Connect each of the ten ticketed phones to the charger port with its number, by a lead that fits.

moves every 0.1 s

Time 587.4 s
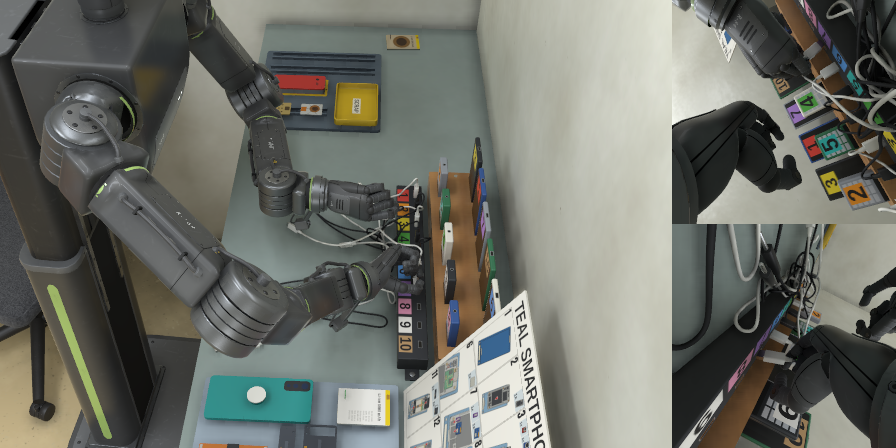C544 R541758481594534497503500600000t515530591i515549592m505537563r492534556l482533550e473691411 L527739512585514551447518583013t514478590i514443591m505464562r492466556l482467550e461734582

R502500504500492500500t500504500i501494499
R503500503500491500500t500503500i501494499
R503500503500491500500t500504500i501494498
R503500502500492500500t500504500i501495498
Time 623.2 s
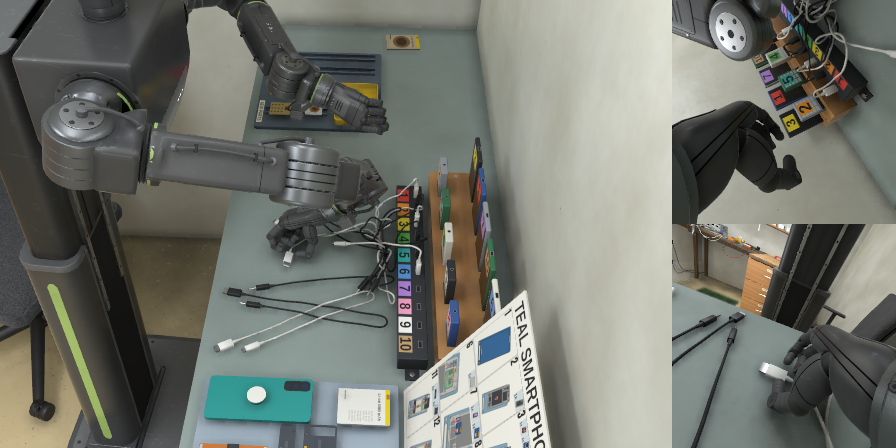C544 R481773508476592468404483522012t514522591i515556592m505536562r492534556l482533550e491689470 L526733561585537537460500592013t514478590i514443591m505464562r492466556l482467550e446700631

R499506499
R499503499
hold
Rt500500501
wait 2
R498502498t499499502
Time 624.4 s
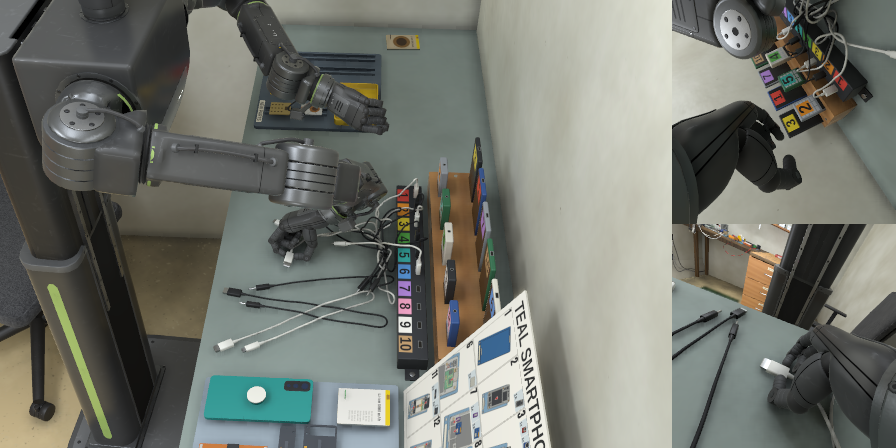C544 R481774508477592468404483521006t515526590i515552592m505536562r492534556l482533550e490690470 L526733561585537537460500592013t514478590i514443591m505464562r492466556l482467550e446700631

Rt499502501i500499500
Rt499499500i500498499
Rt500501499i501496497m500500498r500500498l500500498
Rm500500497l501500498
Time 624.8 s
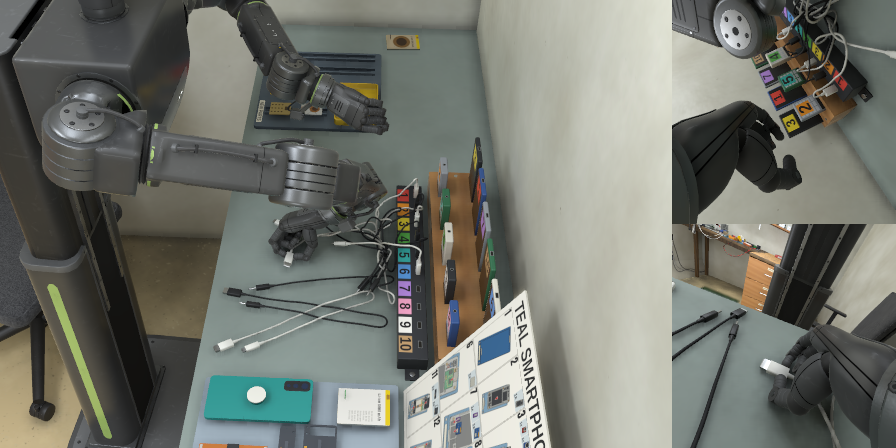C544 R481774507477592468404483521004t515527589i515550592m505536562r492534555l482533550e490690470 L526733561585537537460500592013t514478590i514443591m505464562r492466556l482467550e446700631

Rt500503499i501495498r500500497
Rt500503500i500496499m500500497l501500498
Rm500500497r500500498
Rr500500498l500500498
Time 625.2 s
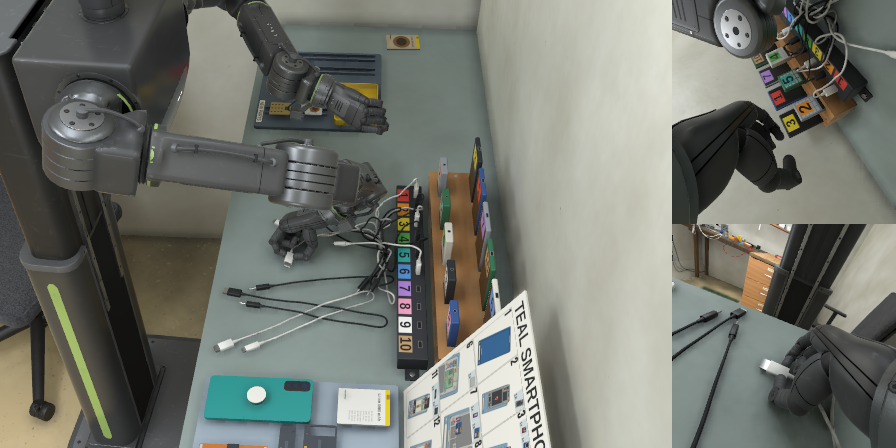C544 R481774507477592468404483521004t515527589i515550591m505536559r492534553l483533548e490690470 L526733561585537537460500592013t514478590i514443591m505464562r492466556l482467550e446700631

Rm500500497r500500498l500500498
hold
R499501498500499499500r500500498l500501498
R498502498499499496500
R498502498498498493500m500501499r500501498e501498498
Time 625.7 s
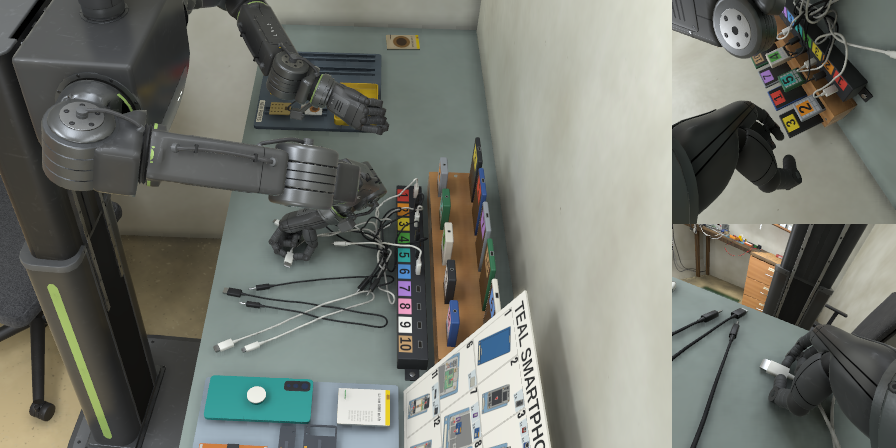C544 R481774507478592468403484521004t515527589i515550591m505536555r492534550l482534545e491689470 L526733561585537537460500592013t514478590i514443591m505464562r492466556l482467550e446700631

R498502499497498491500
R499502499497498490500e501497497
R499502499497498490500
R499502499498499491500
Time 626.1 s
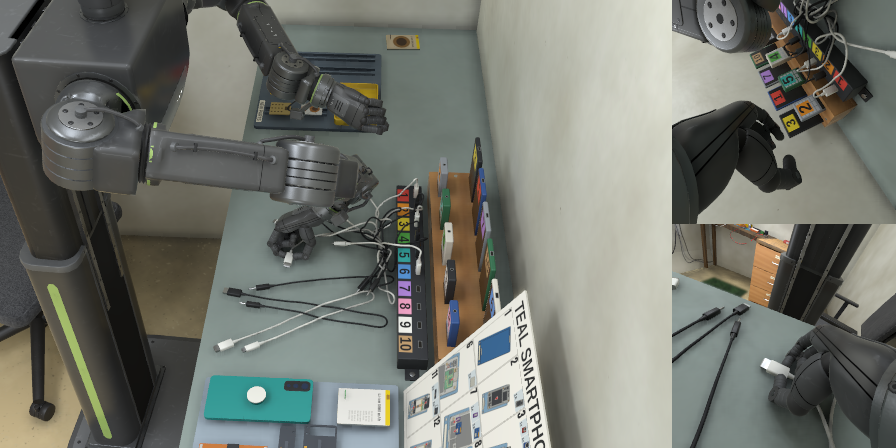C544 R481775507488593464402495519004t515527589i515550591m505537554r492535549l482534544e491688469 L526733561585537537460500592013t514478590i514443591m505464562r492466556l482467550e446700631

L499500499
hold
hold
hold
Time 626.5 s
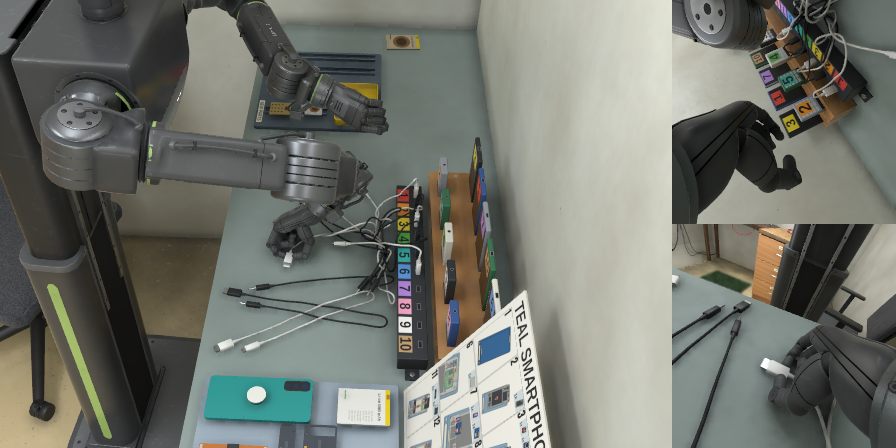C544 R481775507493593464402500518004t515527589i515550591m505537554r492535549l482534544e491687469 L526733561585537537460500592013t514478590i514443591m505464562r492466556l482467550e446700631

R500499498500501500500t501505498i501494498r499501499l500501499e499505495
R500497498500502500500t501506498m500500499e499505491
R500494498500504500500t500507497i501493497e500504487
R500490498501507499500t500506498r500501499e502500485
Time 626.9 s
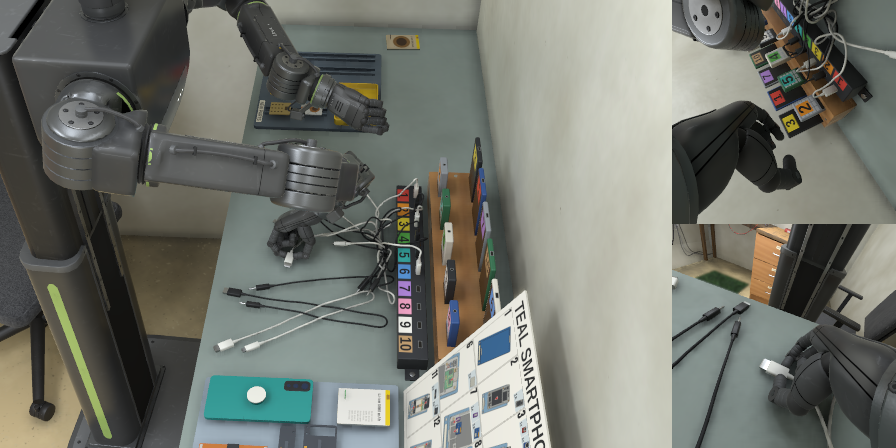C544 R481774507492593464402500520004t515527590i515549592m505537554r491535548l482535543e491688467 L526733561585537537460500592013t514478590i514443591m505464562r492466556l482467550e446700631

R501485497501510499500t500504499i501496499e502497478
R502481496502513499500t501503499i501497499e503493474
R503480494502517499500m500500501r500500501l500500501e502493468
R504480493502520499500t501504498e501491465
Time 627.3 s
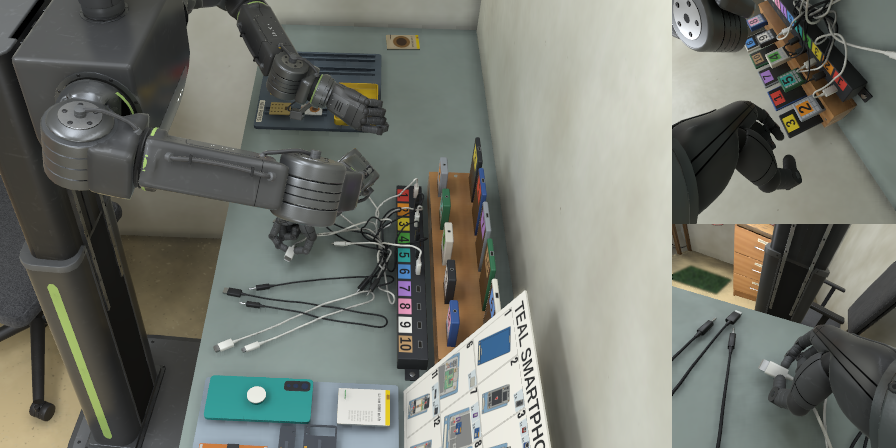C544 R482769506489594466406501533005t515526590i516549592m505537553r491536548l482535543e492686459 L526733561585537537460500592013t514478590i514443591m505464562r492466556l482467550e446700631

R504482491502523499500m500500502
R505484491502525498500
R505486490502525498500
R505487490502525498500e492499460
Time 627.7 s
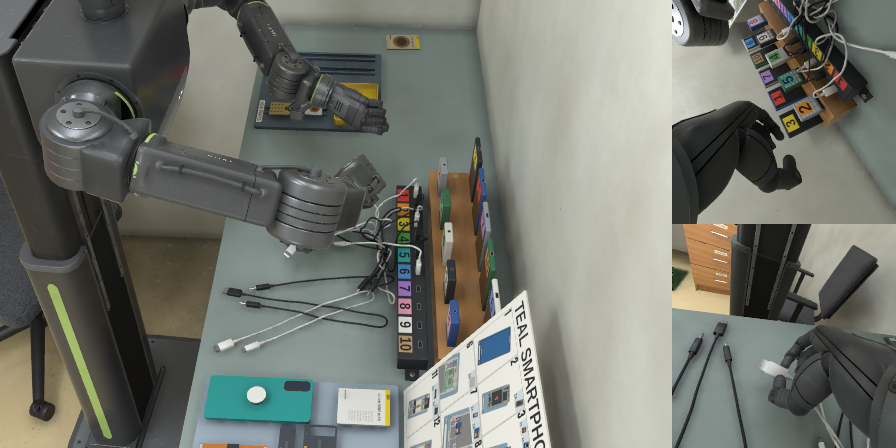C544 R484763504482595473420502560004t515526590i516549592m505537555r491536548l482535544e492682447 L526733561585537537460500592013t514478590i514443591m505464562r492466556l482467550e446700631

R505489489502525498500
R505491489502525498500
R505491489502525498500
R505491489501525497500
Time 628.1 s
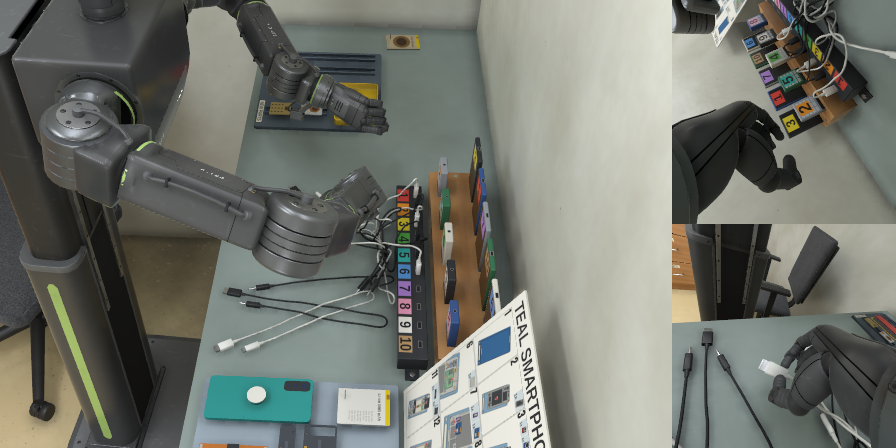C544 R485760501478595480437502578004t515526590i516549592m505537555r491536549l482535544e489682434 L526733561585537537460500592013t514478590i514443591m505464562r492466556l482467550e446700631

R505491489501524496500
R506492488501524494500
R506492488501524493500e489482472
R507492488501524492500
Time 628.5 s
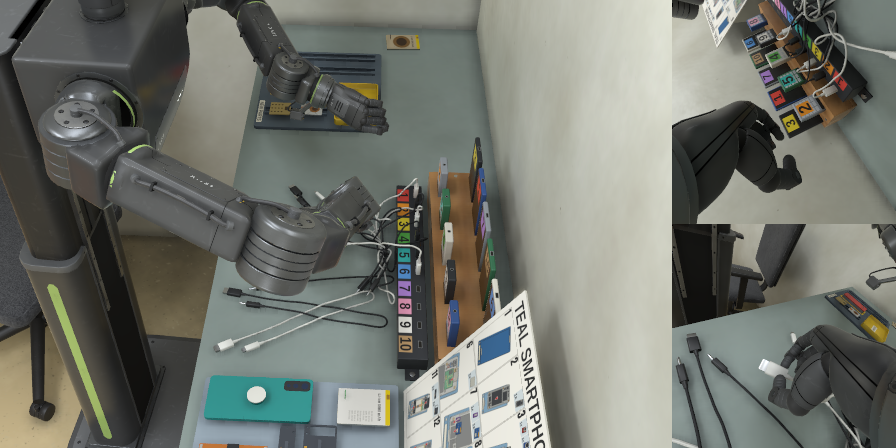C544 R488758498479597487461504592004t515526590i516549592m505537555r491536549l482535544e485678424 L526733561585537537460500592013t514478590i514443591m505464562r492466556l482467550e446700631

R507492488501523491500t501505498i500497499r500499501
R507492488500522489500m500500499 L499499500
R507493488499521487500t501506497i500496498r500500499e490477482
R508493488499520486500t501507497i500495498m500500498l500500499e488483482
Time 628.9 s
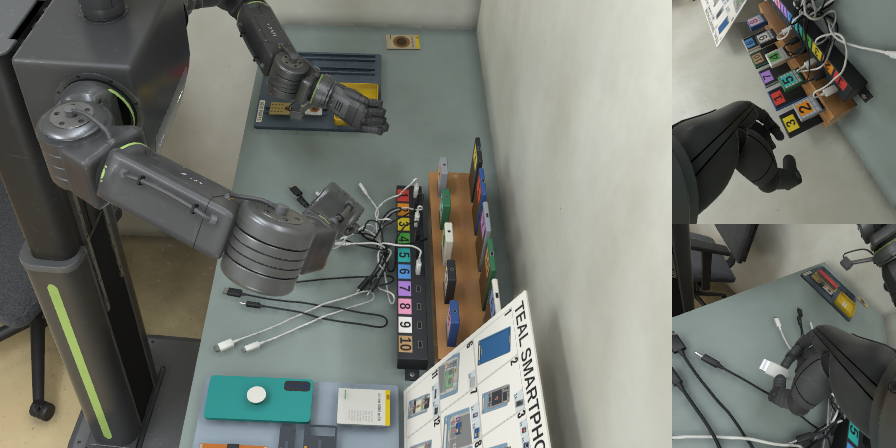C544 R491755493490599491489508599004t515527590i515549592m505537555r491535549l482535544e482670417 L526733561585537537460500592013t514478590i514443591m505464562r492466556l482467550e446700631

R508494489498520485500t502508496i501494497e486495480 Le500500500
R508494489498519485500r500501499e482508478
R509495489497518483500t502506497i501496498r500501499e480518478
R510496489496517482500t501504498i500498499
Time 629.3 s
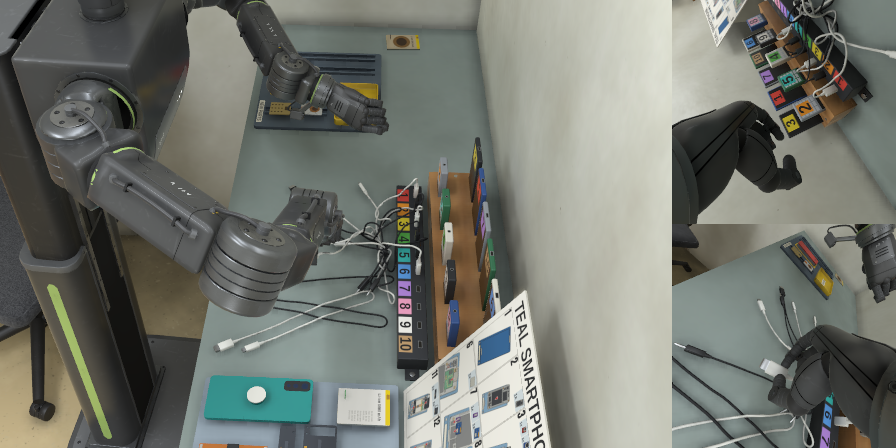C544 R495754490505599489512510599004t516527590i515549592m505537553r492536547l481535543e477670410 L526733561585537537460500592013t514478590i514443591m505464562r492466556l482467550e446700631

R511497489496517481500m500500501r500499501
R512497490496516480500i500497499l501500501 L499499498
R512497490496516480500t501505497i501495498l501500500 L499497493500499499500
R513497490496516479500t501506497m500500499r500501499 L499495486500498498500e508514491
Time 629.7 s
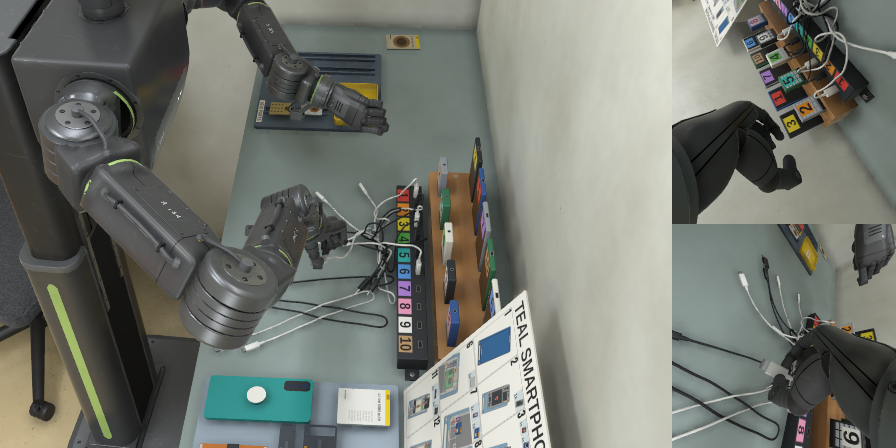C544 R498753487521596483529510595004t516527590i515550592m505537554r492535548l482535544e471679404 L526733561585537537460500592013t514478590i514443591m505464562r492466556l482467550e446700631

R514497489496515479500t501507497i501494497 L499493478499497496500
R516497488495513478500i501493497 L500491472499497495500
R518498488495511477500t501508496 L500492466499497494500
R520499487495508476500 L500492462499496493500
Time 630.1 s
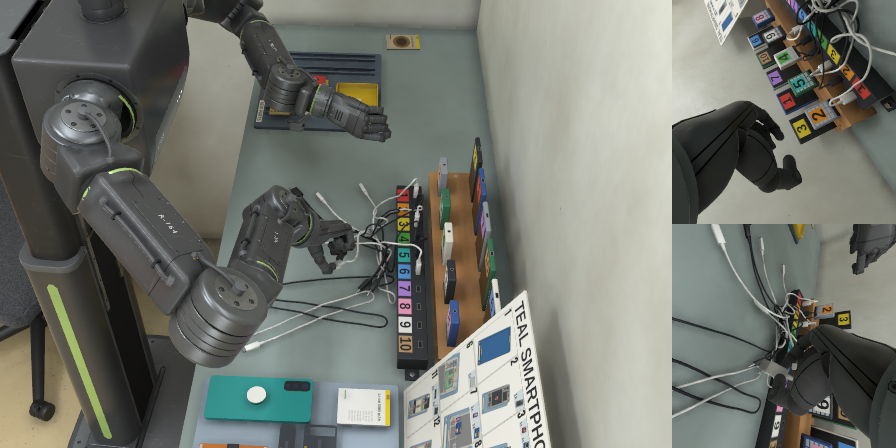C544 R505752483542587473547505588004t516527590i515549592m505537553r492536547l482535543e467686403 L526730551586533540457503590013t514478590i514443591m505464562r492466556l482467550e449709625

R523500487494503476500e495514501 L499495459499496493500
R524501488494499477500 L499497460499496493500
R518501491495497484500 L499498471
Rt500505497i501495497l500500499
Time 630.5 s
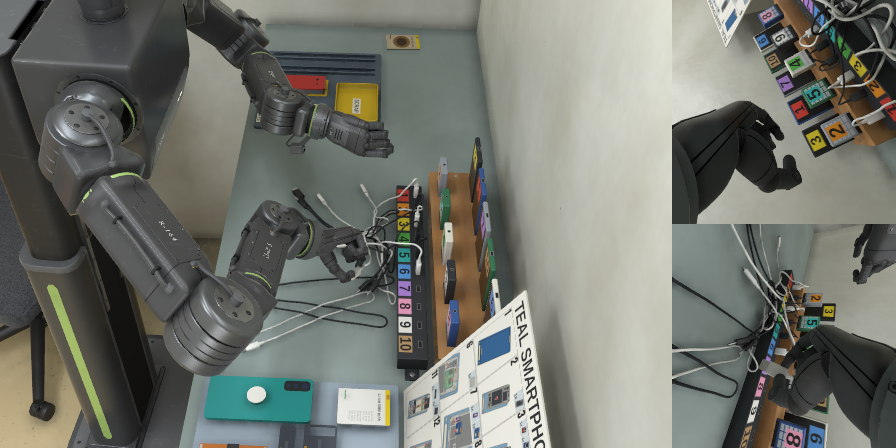C544 R513752479559574468548499588004t516527590i515549592m505537553r492536547l482535543e465691403 L526729540586528543453507588013t514478590i514443591m505464562r492466556l482467550e452722612

Rt500505498i501496498
Rt500503498i500497498l500500501
R499499501500500499500i500497499m500500501r500499501
Rm500500502 L499500500
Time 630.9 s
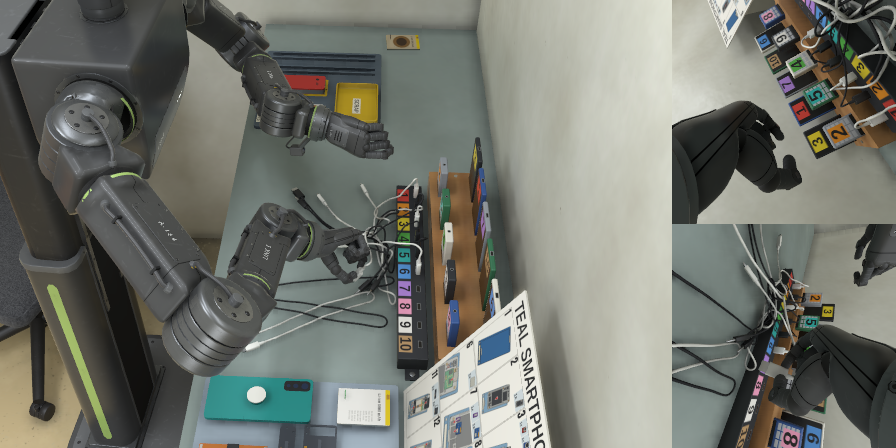C544 R514752479562572468547499588004t515527590i515549592m505537553r492536548l482535544e465691403 L526729539586527543453507588013t514478590i514443591m505464562r492466556l482467550e453723610

Rr500499501
hold
hold
hold
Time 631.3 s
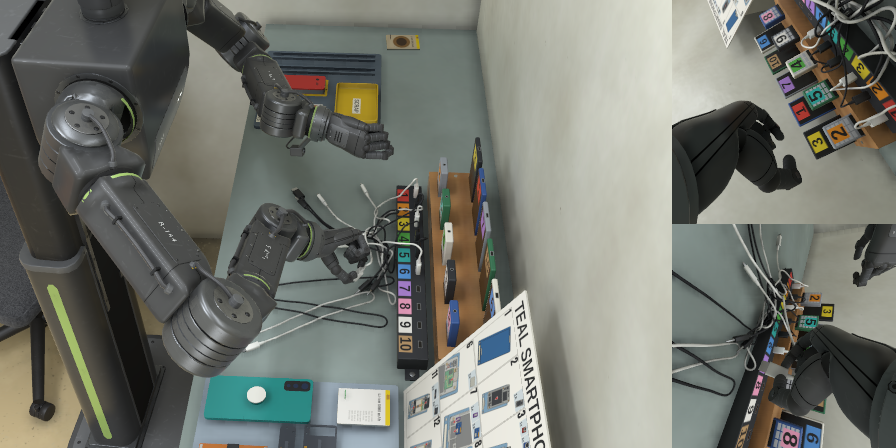C544 R514752479562572468547499588004t515527590i515549592m505537555r492535548l482535544e465691403 L526729539586527543453507588013t514478590i514443591m505464562r492466556l482467550e453723610

hold
R508501497498495495500 L499501487500498497500
R517502494495490489500 L500504474500497495500
R524503491493486484500 L500507463499496494500
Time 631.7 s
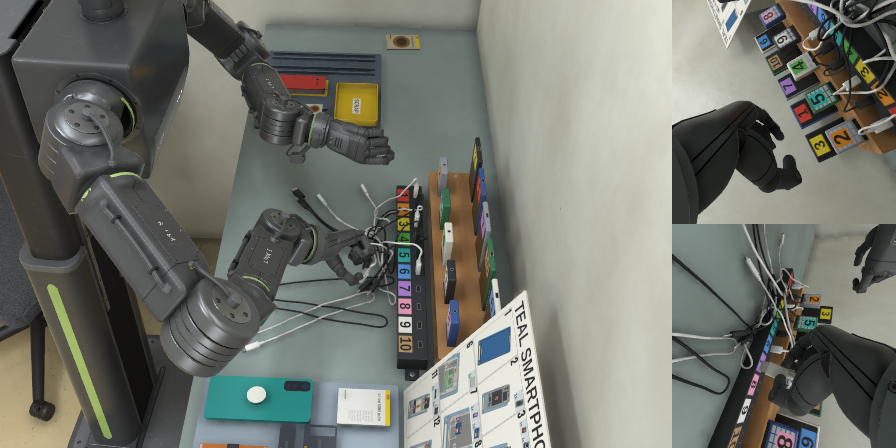C544 R517752478568567470541498591004t515527590i515549592m505537555r492535548l482535544e465691403 L526730535586524545452509587013t514478590i514443591m505464562r492466556l482467550e453726607

R526503490493484482500t501504498i501496498 L500509459499496493500
R527503490493484481500t501505498m500500499 L499511459499496493500e495526451
R527503490493485481500t501506497i501495497r500501499 L499514461499496493500e491524452
R526504494494487482500t501507497i501494497m500500498l500500499 L499515465499496494500
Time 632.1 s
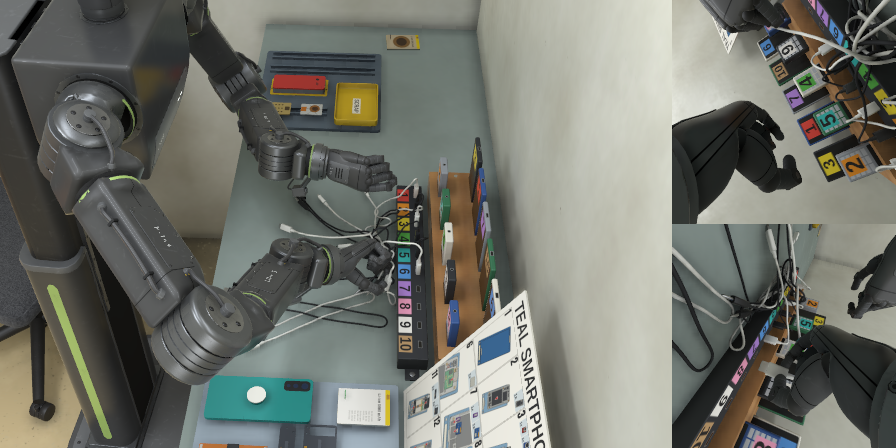C544 R526753475583551478527498596004t515527590i515549592m505537554r492535548l482535544e462692401 L527733523585519549449513585013t514478590i514443591m505464562r492466556l482467550e452734591

R525504498495489485500t501508497i501493497 L499516469499497495500
R526507509496492489500e511510513 L500515474499498495500
R528508519498495493500t501507497i501494497e519511521 L500513479500498496500
R525508524499497496500t501504498i501496498e522510524 L499508487
